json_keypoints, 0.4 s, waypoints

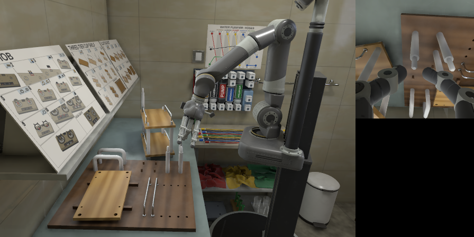R 418 214 187, 28 11 -95, -37 93 0, 23, tips 0 -24 175, 30 125 157, 0 22 178, -30 122 159. Camera 68 1226 647, 34 -88 -33, -93 -37 3
{"arm": {"points": [384.7, 201.0, 301.5, 426.0, 193.7, 187.1, 410.3, 233.8, 186.9], "thumb": [0.0, -24.4, 175.4], "index": [30.3, 124.5, 157.0], "middle": [0.0, 22.0, 177.8], "ring": [-30.3, 122.4, 159.1]}}

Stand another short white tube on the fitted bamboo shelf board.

{"arm": {"points": [386.9, 201.7, 295.1, 428.1, 194.9, 180.5, 412.3, 234.9, 180.6], "thumb": [0.0, -24.8, 175.5], "index": [30.3, 124.4, 157.1], "middle": [0.0, 21.3, 178.0], "ring": [-30.3, 125.1, 156.5]}}
